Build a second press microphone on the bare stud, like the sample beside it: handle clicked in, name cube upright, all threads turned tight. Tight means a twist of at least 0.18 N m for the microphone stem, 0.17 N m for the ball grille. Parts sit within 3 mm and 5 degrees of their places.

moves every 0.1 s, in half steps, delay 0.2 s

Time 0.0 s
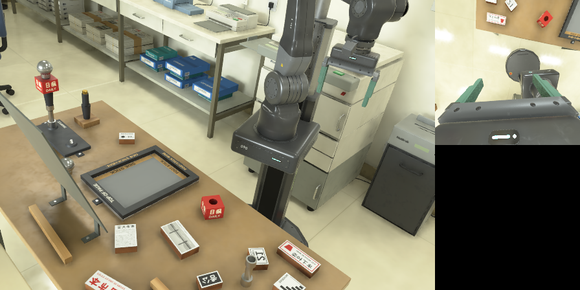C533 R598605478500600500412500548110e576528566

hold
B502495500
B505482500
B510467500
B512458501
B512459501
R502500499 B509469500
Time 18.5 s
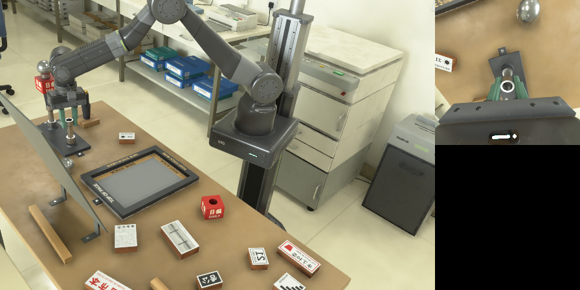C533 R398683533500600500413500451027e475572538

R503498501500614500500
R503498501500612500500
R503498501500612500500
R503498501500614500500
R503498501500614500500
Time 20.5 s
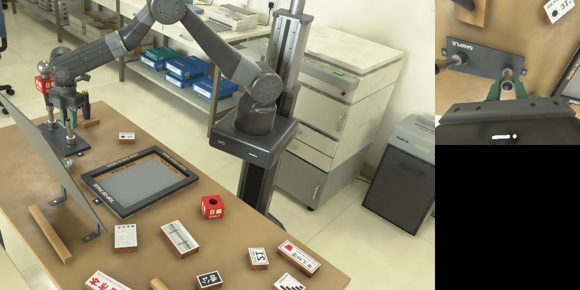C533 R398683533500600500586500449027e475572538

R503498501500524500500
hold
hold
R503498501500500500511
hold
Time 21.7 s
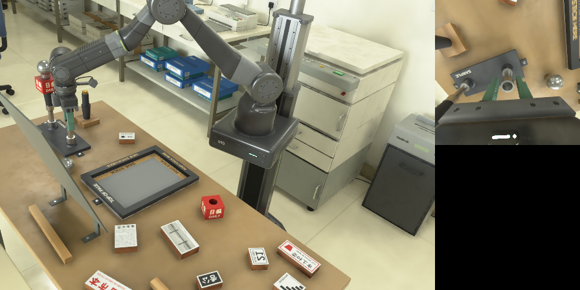C533 R398683533500600500551500414038e475572538

R503498501500390500500
R503498501500386500500
R503496501498388501500
R503496501498388501500
R501498502500388500500
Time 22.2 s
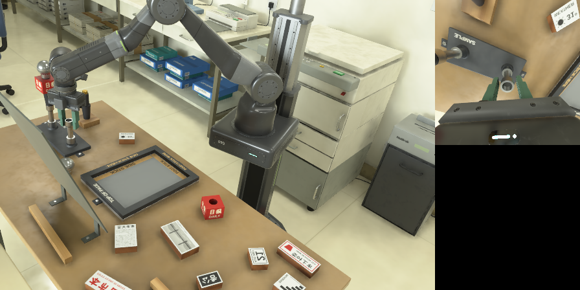C533 R398683533500600500596500472038e475572538

R503500501500386500500
R503498501500386500500
R503496501500388500500
R503498501500388500500
R503498501500388500500
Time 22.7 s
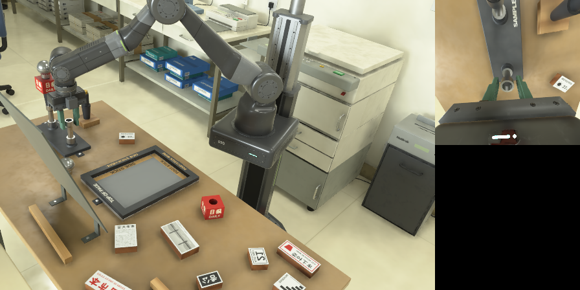C533 R398683533500600500565500576038e475572538

R503498501500386500500
R503498501500386500500
R503498501500388500500
R503498501500388500500
R503498501500388500500
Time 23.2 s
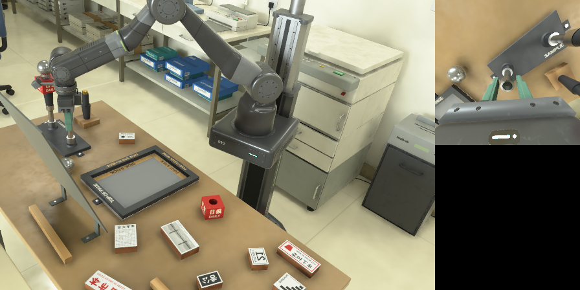C533 R398683533500600500467500594038e475572538

R503498501500386500500
R503498501500386500500
R503498501500388500500
R500498500498388501500
R500498500498388501500
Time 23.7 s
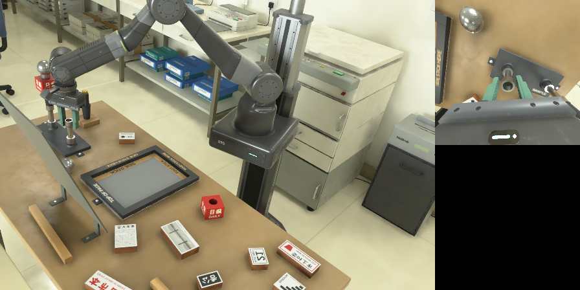C533 R398683533500600500402500518038e475572538

R503498501500388500500
R503496501500394500462
R503496501500432500500
hold
R503498501
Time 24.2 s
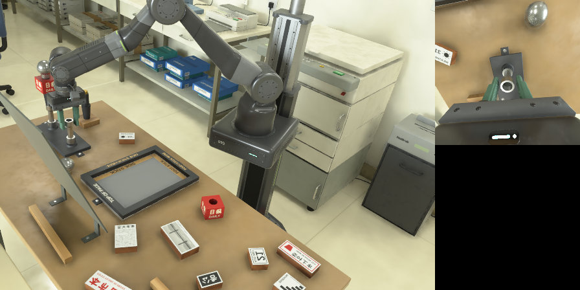C533 R398683533501600500431500428038e475572538

hold
hold
R503498501500508500500
R503498501500546500500
R503498501500588500500
R503498501500608500500
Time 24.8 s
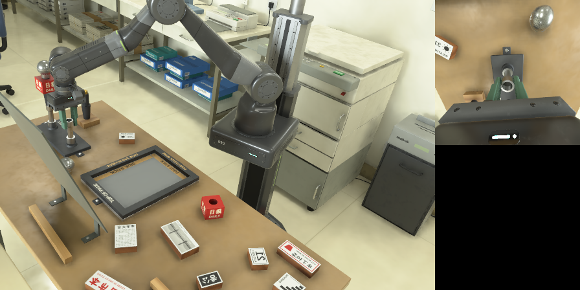C533 R398683533501600500432500427026e475572538

R503498501501612502500
R503498501500614500500
R503498501500614500500
R503498501500612500500
R503498501500612500500
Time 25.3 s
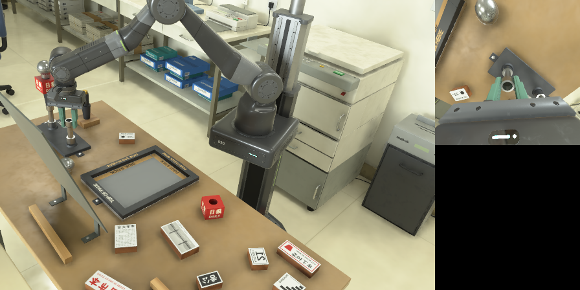C533 R398683533500600500401500511026e475572538

R503498501500614500500
R503498501500614500500
R503498501500612500500
R503498501500612500500
R503498501500614500500
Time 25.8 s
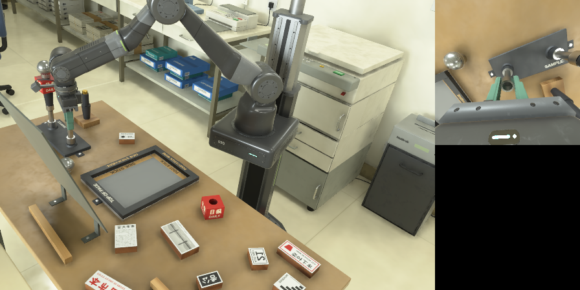C533 R398683533500600500460500592026e475572538

R503498501500614500500
R503498501500612500500
R503498501500612500500
R503498501500614500500
R503498501500614500500
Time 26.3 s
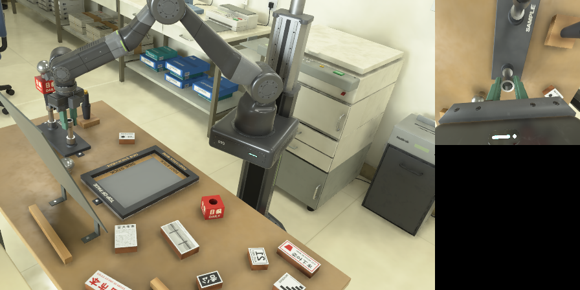C533 R398683533500600500559500580026e475572538

R503498501500612500500
R503498501500612500500
R503498501500614500500
R503498501500614500500
R503498501500612500500
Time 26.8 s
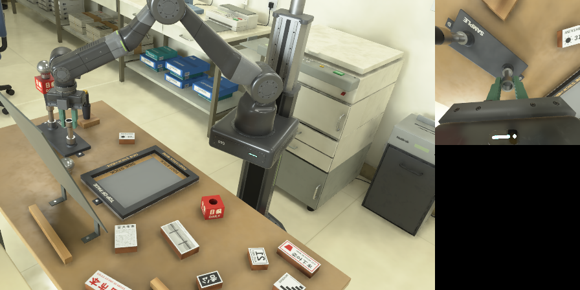C533 R398683533500600500599500489026e475572538

R503498501500604500500
R503498501500566500500
R503498501500526500500
hold
hold
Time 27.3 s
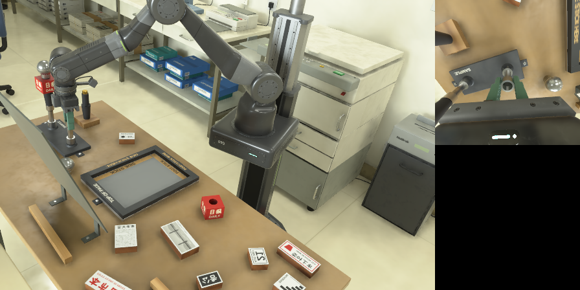C533 R398683533500600500552500415026e475572538

R503498501500500500512
hold
hold
hold
hold
hold
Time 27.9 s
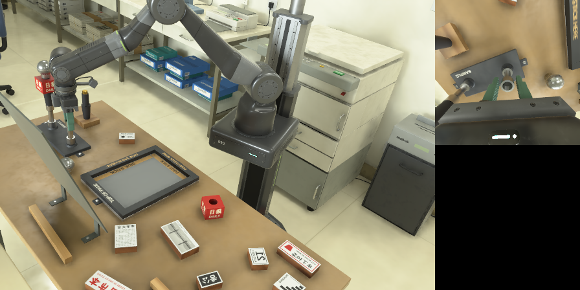C533 R398683533500600500550500414038e475572538

R503498501500492500500
R503498501500452500500
R503498501500412500500
R503498501500392500500
R503498501498388501500
R503498501498386501500
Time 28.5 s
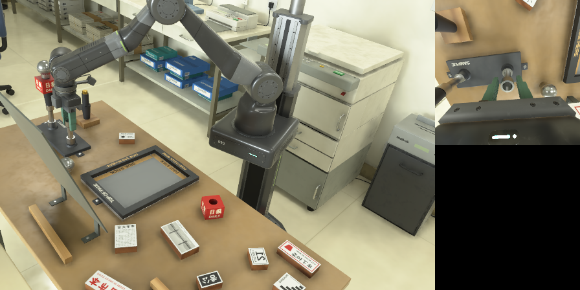C533 R398683533500600500569500428038e475572538

R503498501500386500500
R503498501500388500500
R503498501500388500500
R501498502500386500500
R503498501500386500500
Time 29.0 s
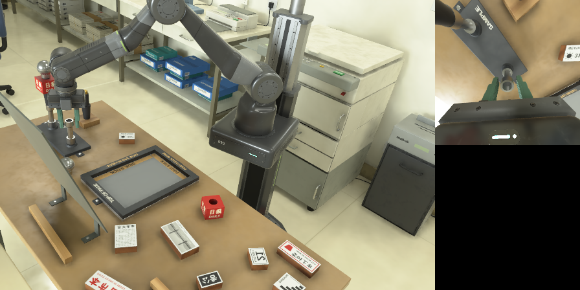C533 R398683533500600500594500533038e475572538

R503498501500388500500
R503496501500388500500
R503498501500388500500
R503498501500386500500
R503498501500386500500
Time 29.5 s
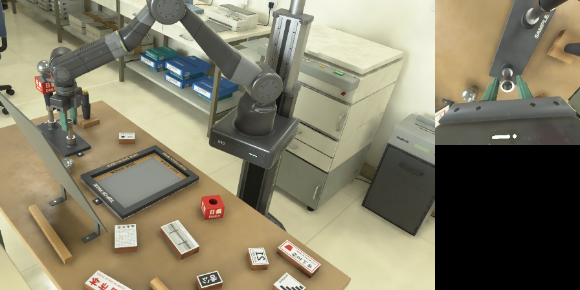C533 R398683533500600500518500598038e475572538

R503498501500388500500
R503498501500388500500
R503498501500388500500
R500498500498386501500
R500498500498386501500
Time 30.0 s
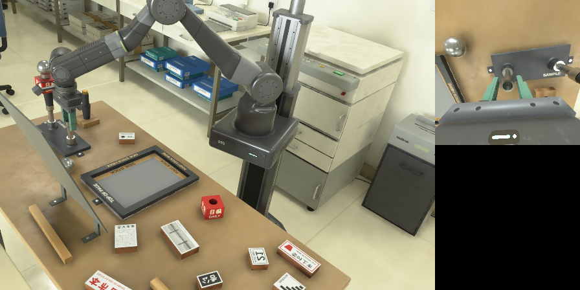C533 R398683533501600500424500565038e475572538

R503498501500388500500
R503496501501388502500
R503496501501388502500
R503498501500394500462
R503498501500432500500
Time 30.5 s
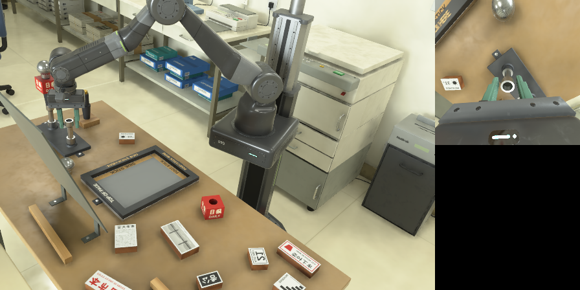C533 R398683533501600500403501477038e475572538

hold
hold
R503498501500508500500
R503498501500546500500
R503498501500588500500
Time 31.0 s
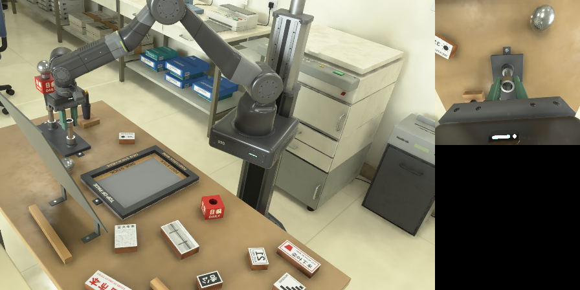C533 R398683533500600500434500425026e475572538

R503498501500610500500
R503498501500614500500
R503498501500614500500
R503498501500612500500
R503498501500612500500
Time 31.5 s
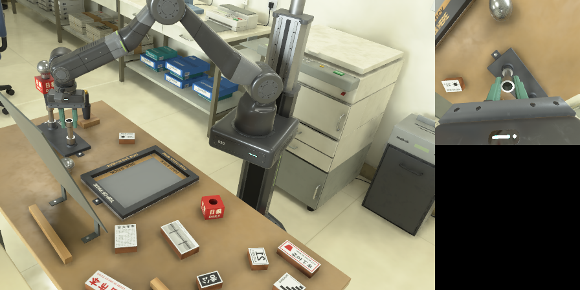C533 R398683533500600500400500491026e475572538

R503498501500614500500
R503498501500614500500
R503498501500612500500
R503498501500612500500
R503498501500614500500
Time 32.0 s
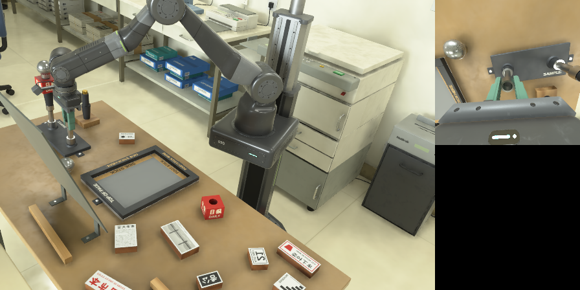C533 R398683533500600500442500582026e475572538

R503498501500614500500
R503498501500612500500
R503498501500612500500
R503498501500612500500
R503498501500614500500
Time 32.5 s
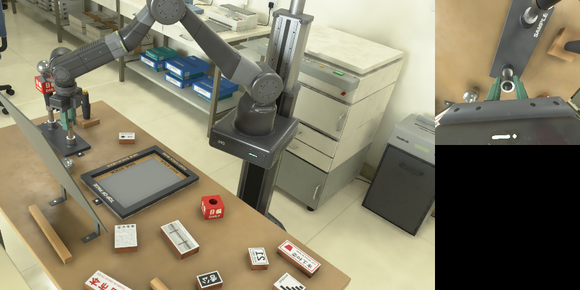C533 R398683533500600500541500591026e475572538

R503498501500614500500
R503498501500612500500
R503498501500612500500
R503498501500614500500
R503498501500614500500
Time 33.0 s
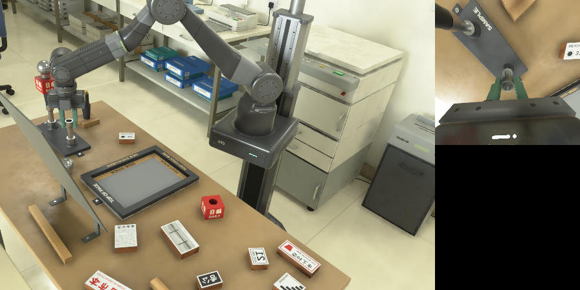C533 R398683533500600500600500510026e475572538

R503498501500612500500
R503498501500606500500
R503498501500568500500
hold
hold
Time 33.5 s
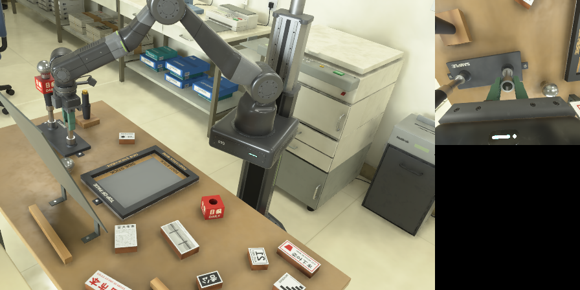C533 R398683533500600500560500420026e475572538

hold
R503498501500500500512
hold
hold
hold
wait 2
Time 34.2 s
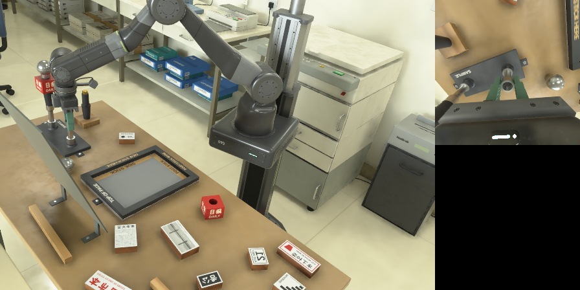C533 R398683533500600500550500414037e475572538

R503498501500474500500
R503498501500426500500
R503498501500394500500
R503498501500384500500
R503496501500382500500
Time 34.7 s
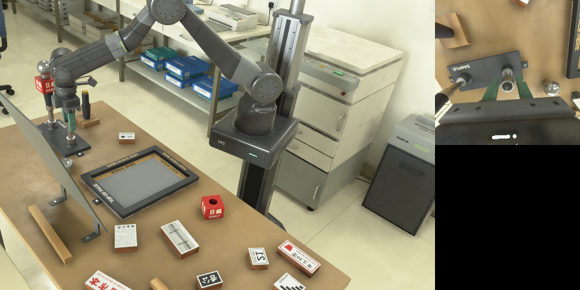C533 R398683533500600500570500429038e475572538

R503496501500382500500
R503498501500382500500
R503498501500380500500
R503498501499380498500
R503498501500382500500
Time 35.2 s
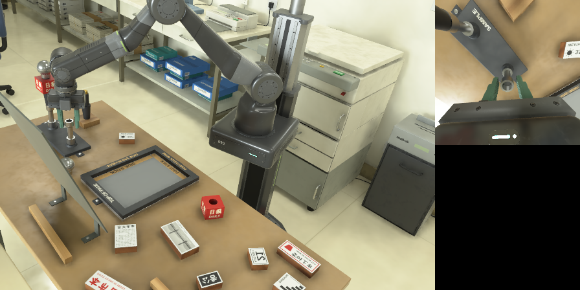C533 R398683533500600500596500529038e475572538

R501498502500382500500
R503498501500382500500
R503498501500382500500
R503498501500382500500
R503498501500382500500
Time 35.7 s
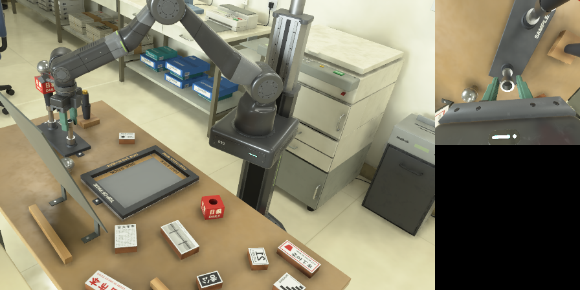C533 R398683533500600500518500598038e475572538

R503498501500382500500
R503498501500382500500
R503498501500382500500
R502498499500380500500
R500498500500380500500
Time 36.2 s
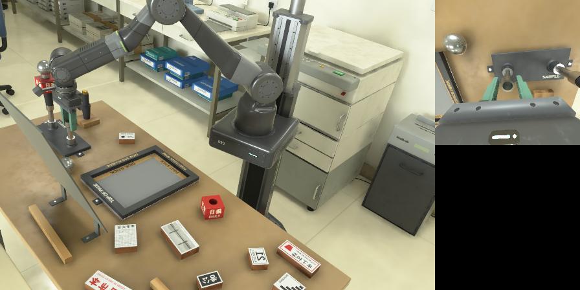C533 R398683533500600500421500561038e475572538

R501498502498382501500
R503498501498382501500
R503496501500382500500
R503496501501382502500
R503498501500408500462
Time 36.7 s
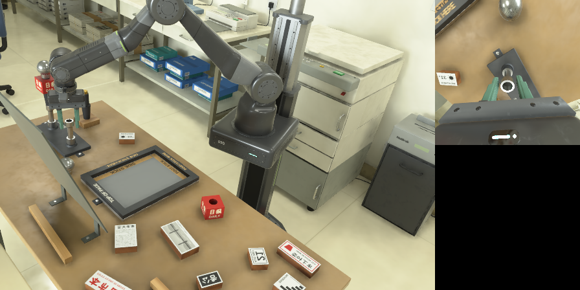C533 R398684533500600500410500456038e474573538

R503498501500454500500
hold
hold
hold
hold
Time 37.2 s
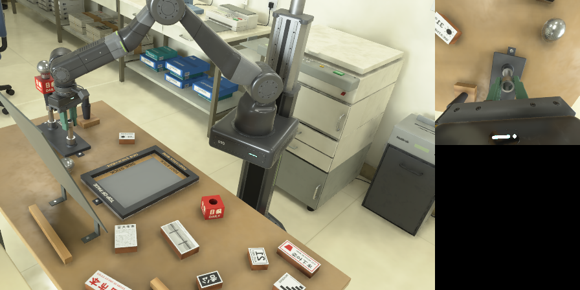C533 R398683533500600500454501411026e475573538

R503498501498526501500
R503498501498570501500
R503498501500602500500
R503498501500614500500
R503498501500614500500
R503498501500614500500
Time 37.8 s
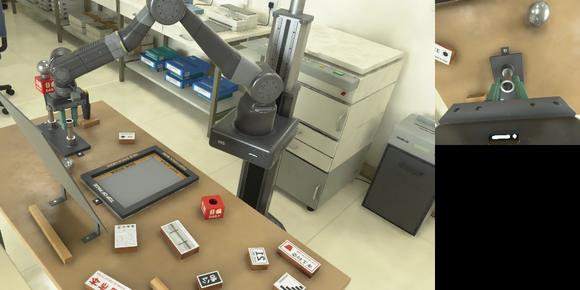C533 R398683533500600500420500439026e475573538

R503498501500614500500
R503498501500614500500
R503498501500614500500
R503498501500614500500
R503498501500616500500
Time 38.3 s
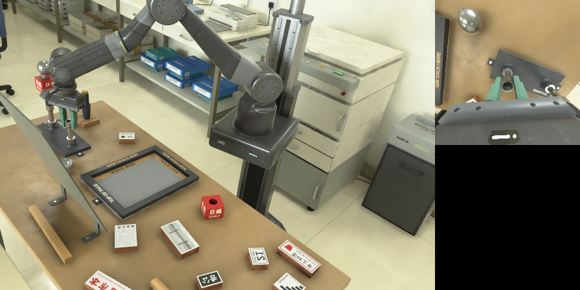C533 R398684533500600500408500540026e475573538

R503498501500616500500
R503498501500614500500
R503498501500614500500
R503498501500614500500
R503498501500614500500
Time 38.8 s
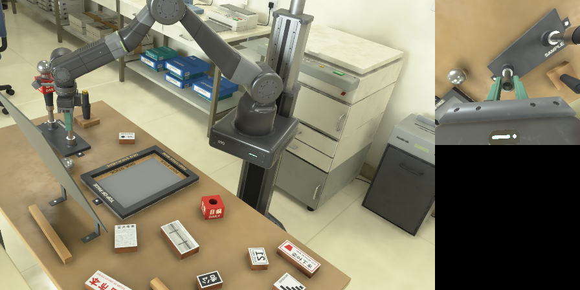C533 R398684533500600500480500598026e475572538

R503498501500614500500
R503498501500614500500
R503498501500614500500
R503498501500616500500
R503498501500606500500
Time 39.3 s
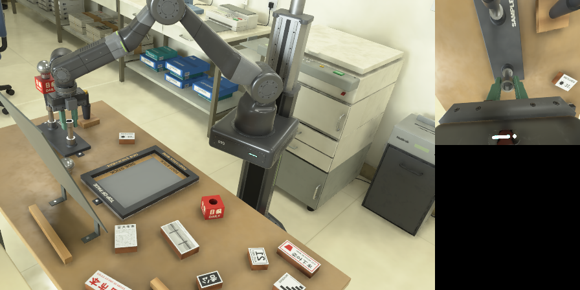C533 R398684533500600500582500557026e475572538

R503498501500588500500
R503498501500576500500
R503498501498574501500
R503498501500574500500
R504498502500572500500
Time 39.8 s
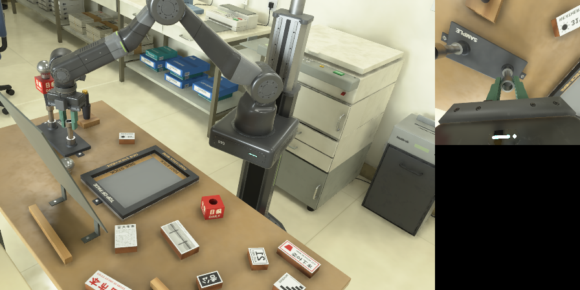C533 R398684533500600500596500473027e475573538

R503498501500558500500
R503498501
R503498501500508500500
R503498501
hold
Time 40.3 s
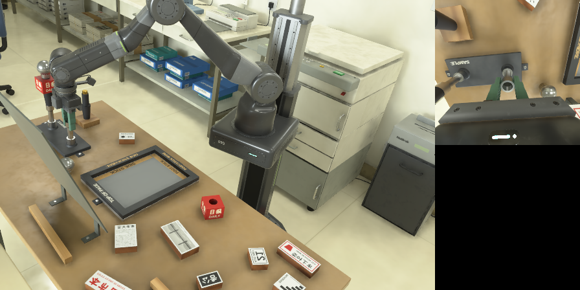C533 R398684533500600500571500429027e474573538

R503498501500502500511
hold
hold
hold
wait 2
R504488502500500500522
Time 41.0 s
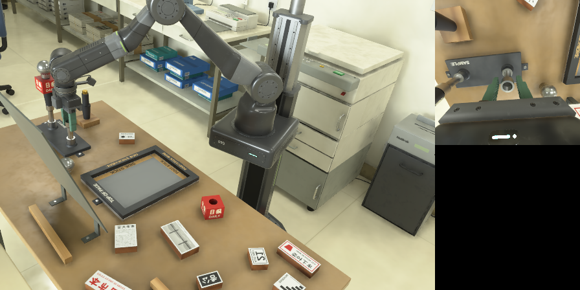C533 R398684533500600500570500429038e474573538

R506472506500496500500
R520460525500482500500
R541456557500458500500
R550456587498436501500
R543456607498424501500
